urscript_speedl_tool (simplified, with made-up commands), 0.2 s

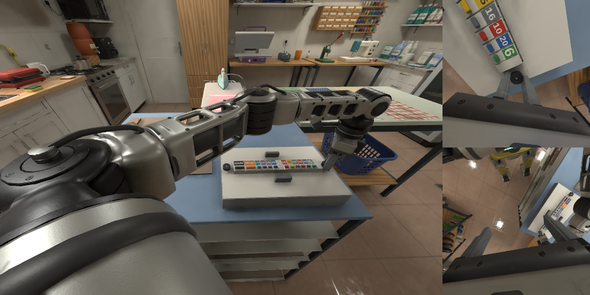R 206 -17 43, 0 100 0, -67 0 74, 110. L 355 351 347, 0 100 0, 59 0 80, 25. Base. Head 48 39. Camera 426, 0 63 78, 100 0 0

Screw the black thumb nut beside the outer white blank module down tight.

right: speedl(in_tool([0.000, 0.000, 0.000, 0.00, 0.00, 0.00]), a=5)
right: rq_move(0)
left: speedl(in_tool([0.000, 0.000, 0.000, 0.00, 0.00, -0.17]), a=5)
left: rq_move(163)
set_base([0.000, 0.000, 0.00])
set_head([0.00, 0.00])
